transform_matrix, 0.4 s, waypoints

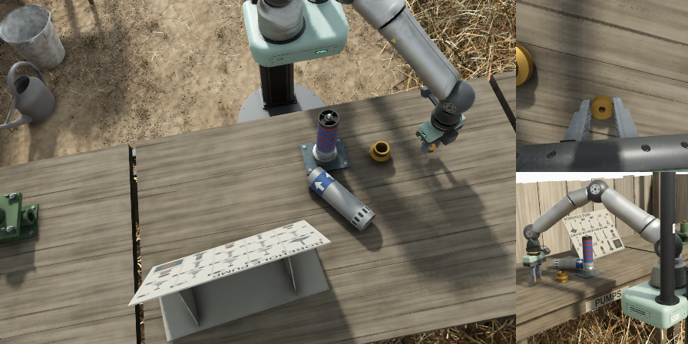R 569 320 43, 0 0 -100, -32 95 0, 28. Base. Camera 1102 -171 1124, -45 1 -89, 17 98 -8
matrix: -0.947 -0.321 0.003 0.569 -0.321 0.947 0.002 0.320 -0.003 0.001 -1.000 0.043; gripper: 0.028
base: 0.000 0.000 0.000

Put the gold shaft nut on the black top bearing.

matrix: -0.626 -0.780 0.002 0.557 -0.780 0.626 -0.001 0.248 -0.001 -0.002 -1.000 0.094; gripper: 0.012
